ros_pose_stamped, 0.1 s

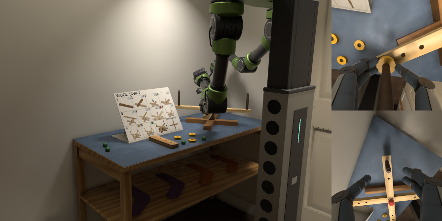R 718 -488 1057, -4 -2 -100, -84 -54 4, 70, tips 0 -44 146, 12 43 147, -12 42 147. L 454 -100 942, 0 0 -100, 5 -100 0, 34, tips 0 26 145, 12 -26 146, -12 -25 147. Base. Camera -791 1313 1351, 74 -64 -21, -65 -76 0
right_pose: {position: {x: 0.7181, y: -0.4882, z: 1.0574}, orientation: {x: 0.878, y: -0.478, z: -0.012, w: 0.017}}
right_gripper: {position: 0.0695}
right_thumb: {thumb_x: 0.0000, thumb_y: -0.0441, thumb_z: 0.1456}
right_index: {index_x: 0.0115, index_y: 0.0426, index_z: 0.1468}
right_middle: {middle_x: -0.0115, middle_y: 0.0424, middle_z: 0.1466}
left_pose: {position: {x: 0.4541, y: -0.0998, z: 0.9418}, orientation: {x: -1.000, y: -0.024, z: 0.001, w: 0.002}}
left_gripper: {position: 0.0343}
left_thumb: {thumb_x: 0.0000, thumb_y: 0.0259, thumb_z: 0.1454}
left_index: {index_x: 0.0115, index_y: -0.0257, index_z: 0.1464}
left_middle: {middle_x: -0.0115, middle_y: -0.0253, middle_z: 0.1466}
base: {forward: 0.0000, left: 0.0000, turn_left: 0.000}

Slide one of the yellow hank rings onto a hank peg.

right_pose: {position: {x: 0.6943, y: -0.4491, z: 1.0519}, orientation: {x: 0.896, y: -0.443, z: -0.015, w: 0.021}}
right_gripper: {position: 0.0701}
right_thumb: {thumb_x: 0.0000, thumb_y: -0.0444, thumb_z: 0.1455}
right_index: {index_x: 0.0115, index_y: 0.0437, index_z: 0.1468}
right_middle: {middle_x: -0.0115, middle_y: 0.0435, middle_z: 0.1465}
left_pose: {position: {x: 0.4541, y: -0.0998, z: 0.9421}, orientation: {x: -1.000, y: -0.024, z: 0.001, w: 0.002}}
left_gripper: {position: 0.0328}
left_thumb: {thumb_x: 0.0000, thumb_y: 0.0265, thumb_z: 0.1455}
left_index: {index_x: 0.0115, index_y: -0.0258, index_z: 0.1464}
left_middle: {middle_x: -0.0115, middle_y: -0.0258, middle_z: 0.1466}
base: {forward: 0.0000, left: -0.0001, turn_left: 0.000}
